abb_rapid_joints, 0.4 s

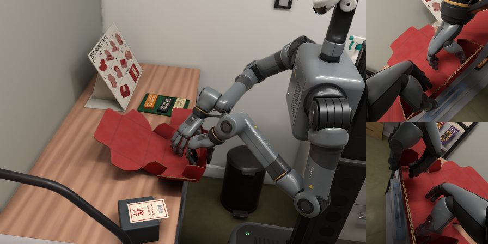R joints 30 44 -59 119 31 -59 27, 473 -8 18, 0 -1 -100, 67 74 0, 79, tips 16 1 124, 28 95 124, 6 97 123, -17 95 121. L joints -8 13 -36 132 -10 -85 28, 428 92 53, -1 -4 -100, -99 13 0, 28, tips 17 -9 124, 24 -54 125, 6 -55 125, -13 -52 121. Torso joints 662. Base. Camera 389 1146 931, 8 -82 -56, -99 -14 6
T_ROB_R: MoveAbsJ [29.8,43.6,-59.2,119.5,31.3,-58.6,26.7], vmax, fine, tool0;
T_ROB_R: g_MoveTo 78.7;
T_ROB_R: Set_thumb [15.7,0.7,123.8];
T_ROB_R: Set_index [28.0,95.1,124.3];
T_ROB_R: Set_middle [5.6,96.7,123.1];
T_ROB_R: Set_ring [-16.9,95.3,121.2];
T_ROB_L: MoveAbsJ [-8.0,12.8,-36.0,131.8,-9.7,-84.7,28.2], vmax, fine, tool0;
T_ROB_L: g_MoveTo 28.2;
T_ROB_L: Set_thumb [16.9,-9.4,123.9];
T_ROB_L: Set_index [24.1,-53.5,124.9];
T_ROB_L: Set_middle [5.6,-54.6,124.7];
T_ROB_L: Set_ring [-13.0,-52.5,121.4];
Set_torso [661.6];
Set_base [0.0,0.0,0.0];

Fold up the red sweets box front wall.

T_ROB_R: MoveAbsJ [29.2,43.5,-60.1,118.0,31.9,-57.7,25.9], vmax, fine, tool0;
T_ROB_R: g_MoveTo 77.8;
T_ROB_R: Set_thumb [16.5,0.3,123.5];
T_ROB_R: Set_index [27.8,93.7,124.5];
T_ROB_R: Set_middle [5.6,94.1,124.3];
T_ROB_R: Set_ring [-16.9,95.5,121.2];
T_ROB_L: MoveAbsJ [-2.7,12.2,-36.9,128.2,-10.3,-93.6,34.7], vmax, fine, tool0;
T_ROB_L: g_MoveTo 0.0;
T_ROB_L: Set_thumb [19.7,-51.2,112.9];
T_ROB_L: Set_index [22.8,-35.6,115.9];
T_ROB_L: Set_middle [5.6,-46.4,119.4];
T_ROB_L: Set_ring [-13.0,-49.6,120.7];
Set_torso [660.3];
